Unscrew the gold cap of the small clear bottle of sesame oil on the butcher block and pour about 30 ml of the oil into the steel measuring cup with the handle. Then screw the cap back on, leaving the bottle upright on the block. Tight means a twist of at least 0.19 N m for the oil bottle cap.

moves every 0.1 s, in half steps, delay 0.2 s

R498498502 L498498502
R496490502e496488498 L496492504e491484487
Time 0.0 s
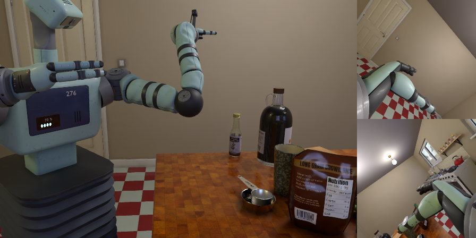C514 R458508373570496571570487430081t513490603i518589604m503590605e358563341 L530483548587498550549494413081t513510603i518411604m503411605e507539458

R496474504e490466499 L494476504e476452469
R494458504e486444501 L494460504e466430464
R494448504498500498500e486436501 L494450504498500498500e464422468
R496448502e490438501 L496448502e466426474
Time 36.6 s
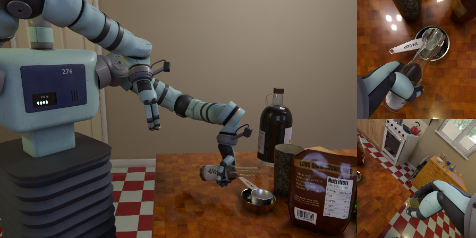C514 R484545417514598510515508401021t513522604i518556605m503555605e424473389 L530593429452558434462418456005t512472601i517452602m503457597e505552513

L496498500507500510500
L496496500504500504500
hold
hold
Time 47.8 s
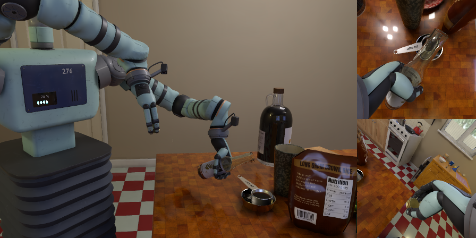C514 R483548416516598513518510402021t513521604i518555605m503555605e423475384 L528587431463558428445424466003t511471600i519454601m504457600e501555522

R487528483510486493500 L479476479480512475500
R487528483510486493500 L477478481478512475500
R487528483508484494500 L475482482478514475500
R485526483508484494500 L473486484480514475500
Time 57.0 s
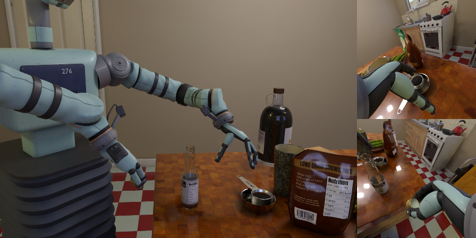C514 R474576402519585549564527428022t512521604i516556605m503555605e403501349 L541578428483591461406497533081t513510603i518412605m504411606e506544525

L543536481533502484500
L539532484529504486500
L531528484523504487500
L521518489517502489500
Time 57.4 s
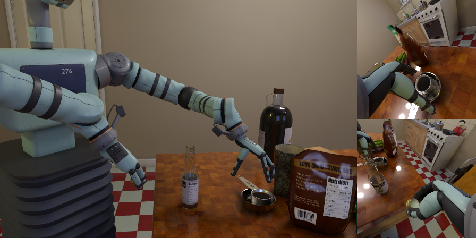C514 R474576401519585549564527428022t512521604i516556605m503555605e403501349 L553588424494599489407499536081t513510603i518412605m504411606e509545507

L512510495510500493500
hold
hold
L496498500500500500500i500501500
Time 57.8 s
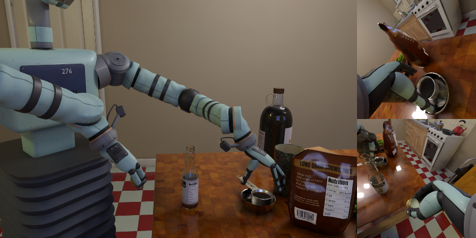C514 R474576401519585549564527428022t512521604i516556605m503555605e403501349 L558592422500600500407500537081t513510603i518412605m504411606e509545501

L498500498t500494501i500505500m500506499
L498502496t500490501i500504500m500510499
L498504496t500492501m500504500
L496508498i500498499m500504500
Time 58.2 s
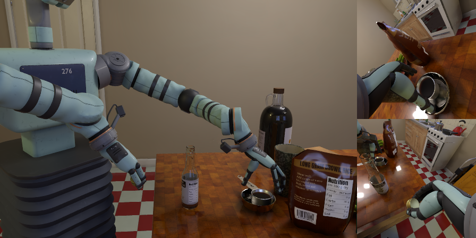C514 R474576402519585549564527428022t512521604i516556605m503555605e403501349 L558592422500600500407500537081t513509604i518416606m504412605e509545501

L496508500
L498506502i500495498m499500500
L498504502t500488501i501500500m500503500
L498502500t500499500i500494498m500501500
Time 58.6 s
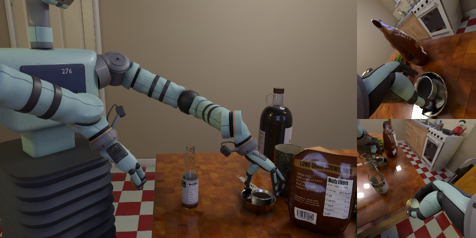C514 R474576401519585549564527428022t512521604i516556605m503555605e403501349 L558594422500600500407500537069t513501605i517421607m504419605e509546500

Li500497498
hold
L496496500
Li500497498
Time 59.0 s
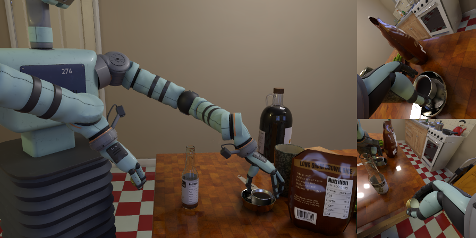C514 R474576401519585549564527428022t512521604i516556605m503555605e403501349 L559596422500600500407500537065t513498605i517420607m504421605e508547500

Lt500498499i500500498m500503500
L498500500t500497500i500498499m500502500
L498502502t501482500i500505501m500507500
L496502502t500499500i500498499m500501500
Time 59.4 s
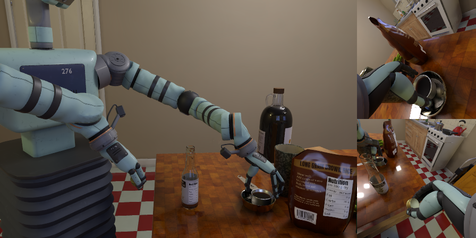C514 R474576401519585549564527428022t512521604i516556605m503555605e403501349 L558596422500600500407500537066t513499605i517420607m504421605e508547500

Lt500503500i500500499
L494498500i501501498
L490498503t500495500i500500499m500502500
L490496503t501477498i500506501m500508500
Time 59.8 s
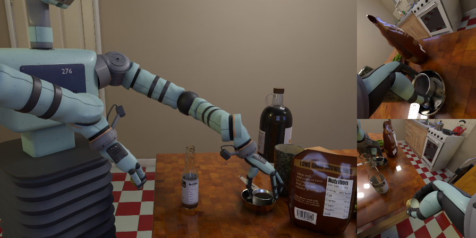C514 R474576401519585549564527428022t512521604i516556605m503555605e403501349 L558597422500600500407500537059t513495605i517422607m504424605e508547500

L490496503t503461491i499516502m500514499
L490496505t499508500i500497499m500499500
L490496505t499514499i500500497m500499500
Rt502521493i501487496 Lt499516499i501500496
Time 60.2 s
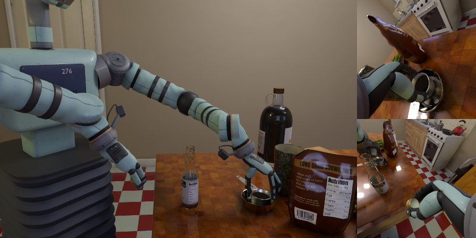C514 R474576401519585549564527428022t512521604i516556605m503555605e403501349 L557597422500600500407500537050t514487605i517423608m503424605e508548501

Lt500509499i501500498
Lt500501500
Lt500498500i500500501
hold
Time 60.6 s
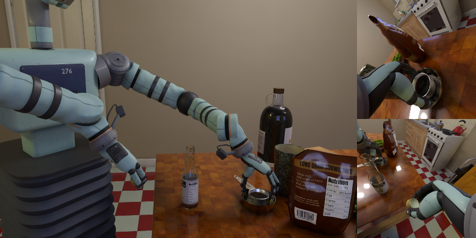C514 R474576401519585549564527428021t512521604i518555605m503555605e403501349 L556597423500600500407500537064t513500604i518424604m503424605e508548502

hold
hold
hold
hold
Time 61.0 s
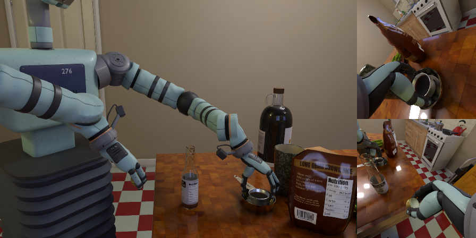C514 R474576401519585549564527428021t512521604i519555605m503555605e403501349 L556597423500600500407500537062t513498604i518424605m503424605e508548502

hold
Lt500498500i500501500
L498500498t500496501i500502500m500501500
L500502498t500490501i500506501m500503500
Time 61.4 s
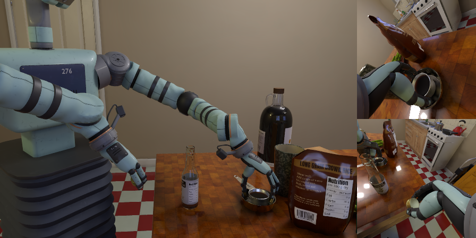C514 R474576401519585549564527428021t512521604i519555605m503555605e403501349 L556597423500600500407500537062t513498604i518424605m503424605e508548502

L500502498t500499500i500501500m500502500
Rt503521493 L498502498
L498502500t500504500
L498502500t500502500
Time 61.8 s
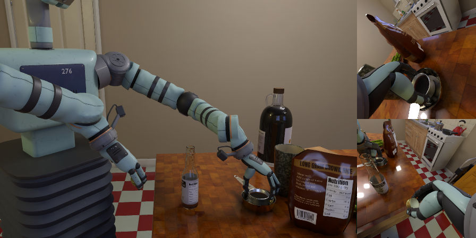C514 R474576401519585549564527428021t512521604i519555605m503555605e403501349 L556598423500600500407500537054t513493605i518427606m503426605e508548501

L496500500
hold
hold
hold
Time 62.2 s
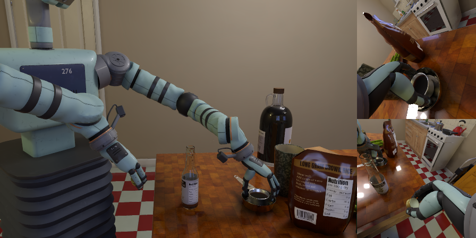C514 R474576401519585549564527428021t513522604i519556605m503555605e403501349 L556599422500600500407500537058t512496605i518426605m503426605e508549501

hold
Li500501500
Lt500495500i500505500m500505500
hold
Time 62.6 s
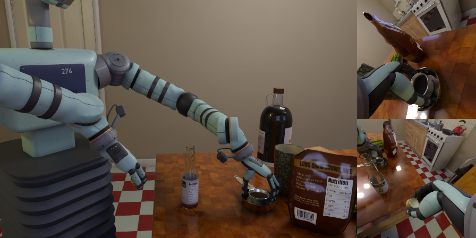C514 R474576401519585549564527428021t513522604i519556605m503555605e403501349 L556599422500600500407500537058t512496605i518426605m503426605e508549501

Li500505500m500505500
Lt501500500i500501500m500501500
Lt500493500i499504500m500502500
Lt501486499i499508499m500504499
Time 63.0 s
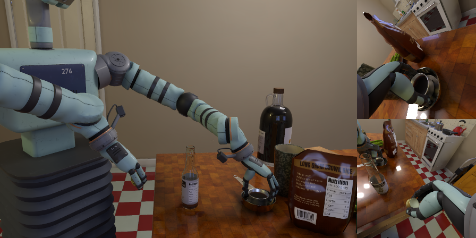C514 R474576401519585549564527428021t513522604i519556605m503555605e403501349 L556599422500600500407500537052t513494605i518429605m503429605e508549501

Lt501482498i499510499m500505499
Li500510499
Lt500483498i500512499m500507499
hold
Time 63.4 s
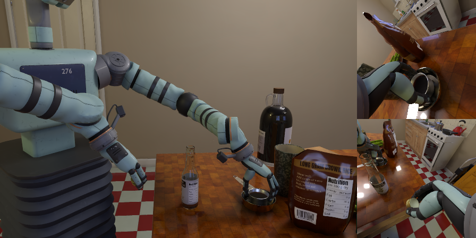C514 R474576401519585549564527428021t513522604i519556605m503555605e403501349 L556599422500600500407500537049t513492605i517430605m503430605e508549501

hold
hold
hold
hold
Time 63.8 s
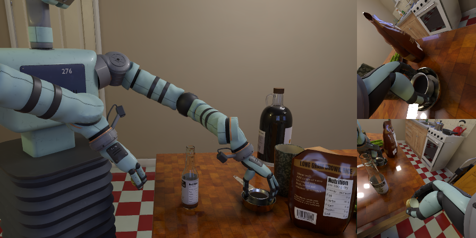C514 R474576401519585549564527428021t513522604i519556605m503555605e403501349 L556599422500600500407500537049t512492604i518430605m503430605e508549501

hold
L498494500
L498492500
L498486500
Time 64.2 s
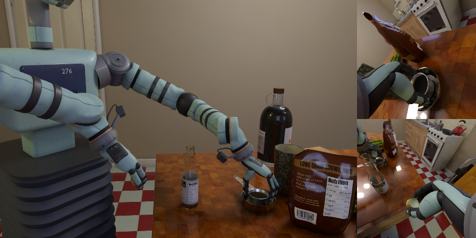C514 R474576401519585549564527428021t513522604i519556605m503555605e403501349 L556599422500600500407500537049t512492604i518430605m503430605e508549501

L496480500
L496474500
L498470500
L498468500
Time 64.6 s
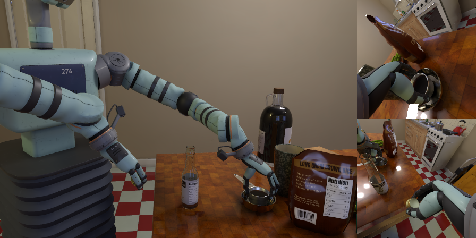C514 R474576401519585549564527428021t513522604i519556605m503555605e403501349 L556596422500600500407500537049t512492604i518430605m503430605e508547502

L496468500
L496472500
L498476500
L498482500
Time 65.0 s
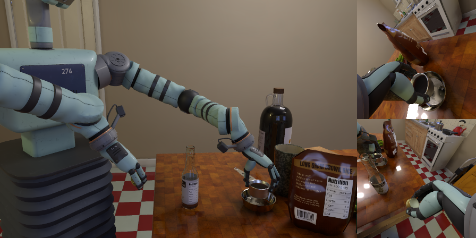C514 R474576401519585549564527428021t513522604i519556605m503555605e403501349 L556591422500600500407500537049t512492604i518430605m503430605e509546502

L498488500
L498492500
L496494500
hold
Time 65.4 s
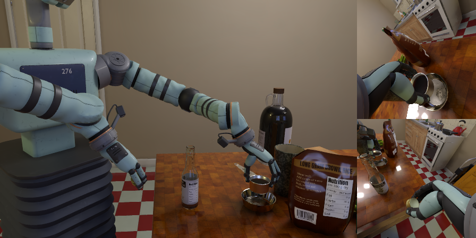C514 R474576401519585549564527428021t513522604i519556605m503555605e403501349 L556588422500600500407500537049t512492604i518430605m503430605e510544502

hold
hold
hold
hold
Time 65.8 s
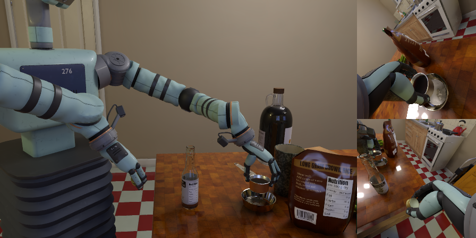C514 R474576401519585549564527428021t513522604i519556605m503555605e403501349 L556588422500600500407500537049t512492604i518430605m503430605e510544502

hold
hold
hold
L496490500
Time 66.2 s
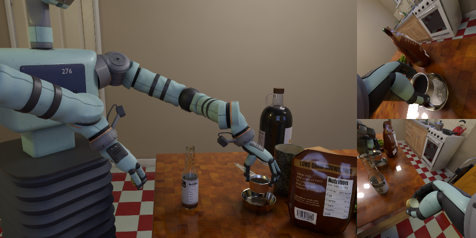C514 R474576401519585549564527428021t513522604i519556605m503555605e403501349 L556588422500600500407500537049t512492604i518430605m503430605e510544502

L492484500500504498500
L488476501500508498500
L484468499500510500500
L478458499502512500500
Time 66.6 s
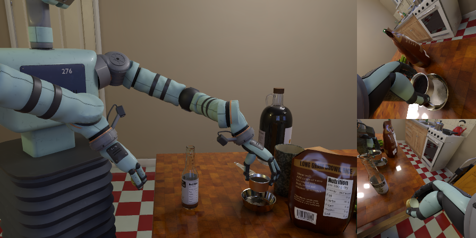C514 R474576401519585549564527428021t513522604i519556605m503555605e403501349 L556587422500600500407501538049t512492604i518430605m503430605e510544503

L474450500502514498500
L472446498500520498500e509472513
L470444496500526500500
L466450496500530500500
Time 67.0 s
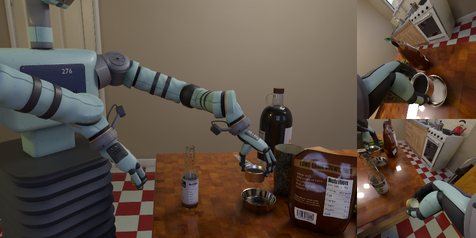C514 R474576401519585549564527428021t513522604i519556605m503555605e403501349 L552579422501600500411501546049t512492604i518430605m503430605e511541505

L466456494500534500500
L470464494500538500500
L470472494500538500500
L472476494500536502500
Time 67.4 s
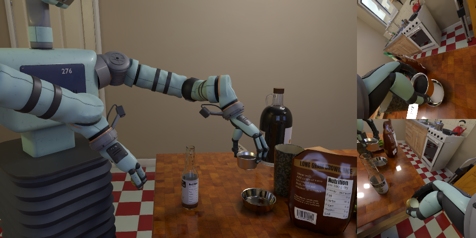C514 R474576401519585549564527428021t513522604i519556605m503555605e403501349 L545568421502600500424502565049t512492604i518430605m503430605e512535509

L472478494500538502500
L472480494500538500500
L474480494500536500500
L474478494500536502500
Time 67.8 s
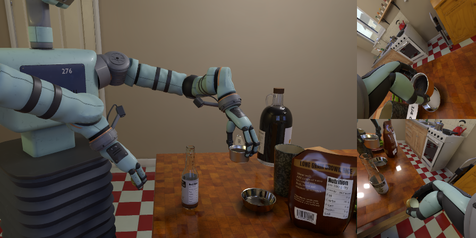C514 R474576401519585549564527428021t513522604i519556605m503555605e403501349 L539564420502600500446501584049t512492604i518430605m503430605e513533511

L472480496502538502500
L472480494502538502500
L472480494500538502500
L472480494500536500500
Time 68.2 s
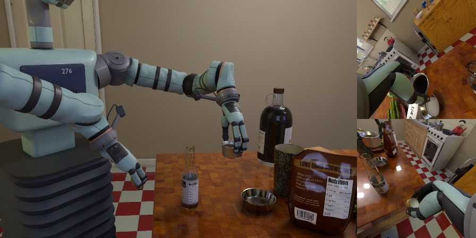C514 R474576401519585549564527428021t513522604i519556605m503555605e403501349 L534560419501600500472501596049t512492604i518430605m503430605e513532511

L472480494500536500500
L472480494500538502500
L474480494500536502500
L474484496500534498500
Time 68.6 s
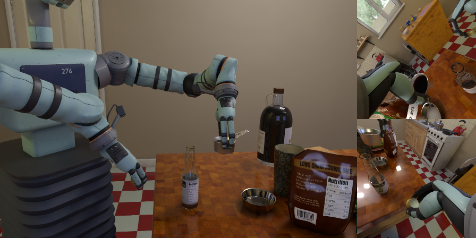C514 R474576401519585549564527428021t513522604i519556605m503555605e403501349 L528556417501600500500500600049t512492604i518430605m503430605e513531509

L472488498500534496500
L472492500498532494500
L474498500496528492500
L474504502495524490500
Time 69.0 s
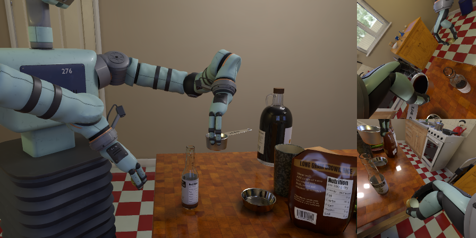C514 R474576401519585549564527428021t513522604i519556605m503555605e403501349 L522553416502600499530500595049t512492604i518430605m503430605e514531506

L474506504495522488500
L480504503495518488500
L484504503498514492500
L488502503498510494500
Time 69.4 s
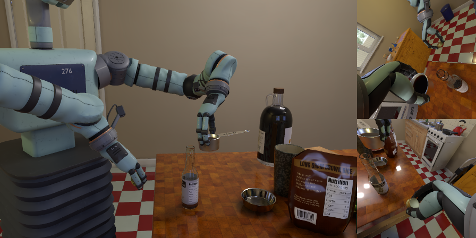C514 R474576401519585549564527428021t513522604i519556605m503555605e403501349 L518555417509599495545501589049t512492604i518430605m503430605e513533506

L490498503
hold
L496496500500500500500
hold
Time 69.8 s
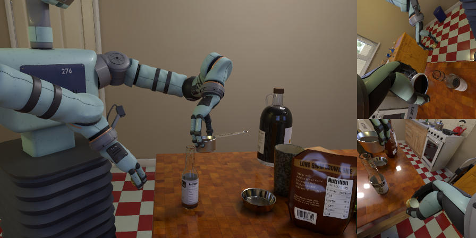C514 R474576401519585549564527428021t513522604i519556605m503555605e403501349 L516556417513599492552500585049t512492604i518430605m503430605e513535507

hold
hold
hold
hold
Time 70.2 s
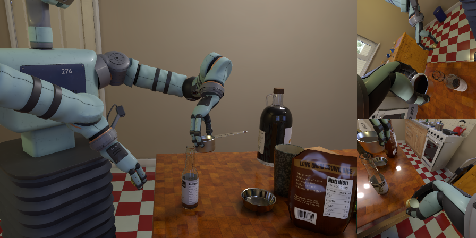C514 R474576401519585549564527428021t513522604i519556605m503555605e403501349 L516556417513599492552500585049t512492604i518430605m503430605e513535507

hold
hold
hold
hold
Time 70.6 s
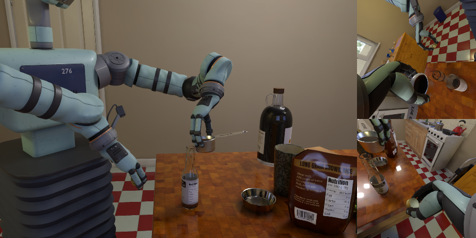C514 R474576401519585549564527428021t513522604i519556605m503555605e403501349 L516556417513599492552500585049t512492604i518430605m503430605e513535507

hold
hold
hold
L496498500498500496500
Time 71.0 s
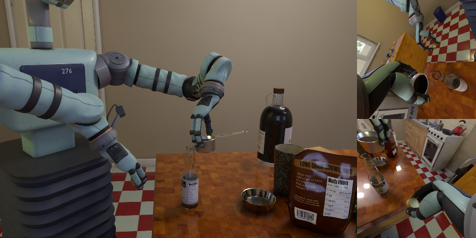C514 R474576401519585549564527428021t513522604i519556605m503555605e403501349 L516556417513599492552500585049t512492604i518430605m503430605e513535507

L494496502498500494500
L492496504496502492500e496512502
L492496504493502490500
L492496502493500490500
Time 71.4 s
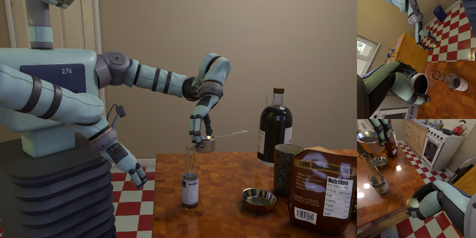C514 R474576401519585549564527428021t513522604i519556605m503555605e403501349 L516556417515598491552500585049t512492604i518430605m503430605e513535508

L492498502495500490500
L492498502495500490500
L492500502495500490500
L494500502496500492500
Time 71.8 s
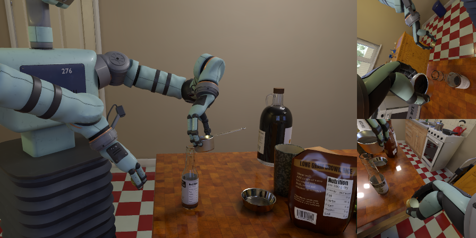C514 R474576401519585549564527428021t513522604i519556605m503555605e403501349 L515556418523596486553500585049t512492604i518430605m503430605e511538510

L494498502494500492500t499483498m501506499
L494500502496500492500
L494500502496500492500
L494498500
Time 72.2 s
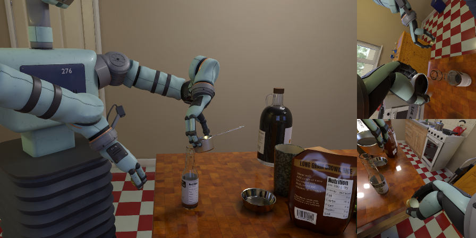C514 R474576401519585549564527428021t513522604i519556605m503555605e403501349 L514556418528594482553500585049t512492604i518430605m503430605e511539512

hold
L496498500500500498500
Lt502483498
hold
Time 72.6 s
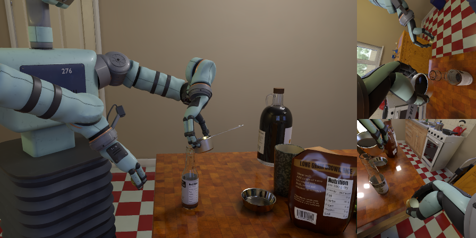C514 R474576401519585549564527428021t513522604i519556605m503555605e403501349 L514557418531593480553500585049t511492604i518431605m504430605e510540513

hold
hold
hold
hold
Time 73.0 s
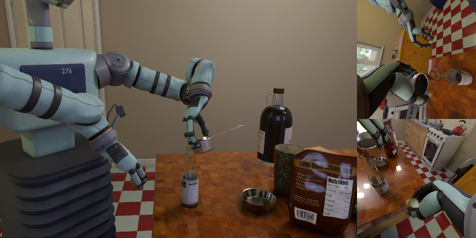C514 R474576401519585549564527428021t513522604i519556605m503555605e403501349 L514557418532593480553500585049t512492604i518431605m504430605e510540513

hold
hold
hold
hold
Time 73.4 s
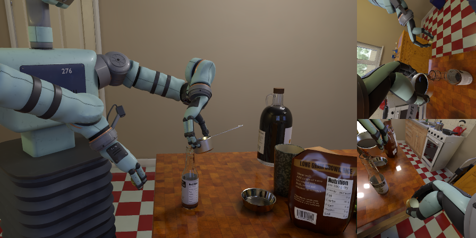C514 R474576401519585549564527428021t513522604i519556605m503555605e403501349 L514557418532593480553500585049t512492604i518431605m504430605e510540513

Ri498486495
Lt502483498
hold
hold
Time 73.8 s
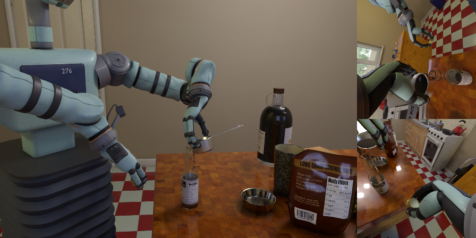C514 R474576401519585549564527428021t513521604i518556605m503555605e403501349 L514557418532593480553500585049t512492604i518431605m504430605e510540513

hold
hold
hold
hold
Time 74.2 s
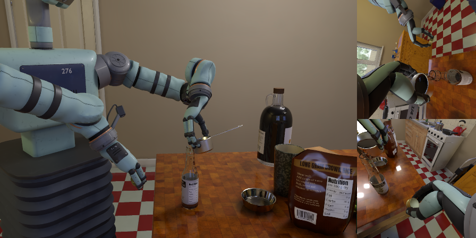C514 R474576401519585549564527428021t514521604i517556605m503555605e403501349 L514557418532593480553500585049t512492604i518431605m504430605e510540513

hold
hold
hold
hold
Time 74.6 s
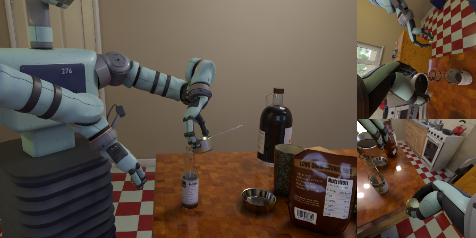C514 R474576401519585549564527428021t514521604i517556605m503555605e403501349 L514557418532593480553500585049t512492604i518431605m504430605e510540513

hold
hold
hold
Rt500521494m501492497
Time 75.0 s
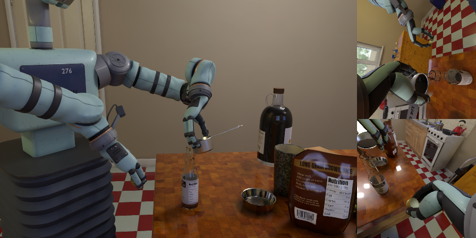C514 R474576401519585549564527428021t514521604i517556605m503555605e403501349 L514557418532593480553500585049t512492604i518431605m504430605e510540513

hold
hold
hold
Rt501522493i500487496
